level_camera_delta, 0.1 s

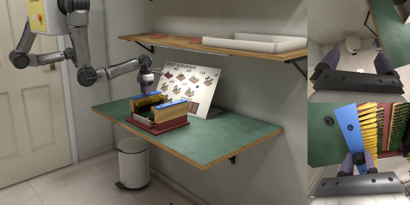R -58 481 1674, 0 100 0, 58 0 -82, 31. L -471 433 2144, 73 65 23, 30 1 -95, 92. Base. Camera 638, -1 31 95, 100 3 0

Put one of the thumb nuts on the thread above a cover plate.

R499500499500505500515 L500500499500500500500 B500500500
